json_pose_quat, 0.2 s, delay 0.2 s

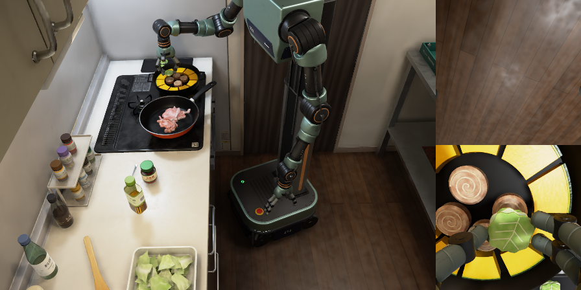R 433 -393 971, 0 0 -100, 93 -36 0, 39, tips 0 -28 145, 12 28 146, -12 29 147. L 140 316 555, 10 9 -99, -99 4 -9, 126, tips 0 75 145, 12 -74 147, -12 -74 147. Base. Camera 735 1207 2063, -22 -66 -72, -93 36 -5
{"right": {"position": [0.433, -0.393, 0.971], "rotation": [0.000, 0.824, 0.566, 0.000], "gripper": 0.039, "thumb": [0.000, -0.028, 0.145], "index": [0.012, 0.028, 0.146], "middle": [-0.012, 0.029, 0.147]}, "left": {"position": [0.140, 0.316, 0.555], "rotation": [0.068, -0.694, 0.716, 0.000], "gripper": 0.126, "thumb": [0.000, 0.075, 0.145], "index": [0.012, -0.074, 0.147], "middle": [-0.012, -0.074, 0.147]}, "base": [0.000, 0.000, 0.000]}

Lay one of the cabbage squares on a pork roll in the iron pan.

{"right": {"position": [0.435, -0.389, 0.945], "rotation": [0.000, 0.825, 0.566, -0.001], "gripper": 0.024, "thumb": [0.000, -0.025, 0.145], "index": [0.012, 0.026, 0.146], "middle": [-0.012, 0.027, 0.146]}}
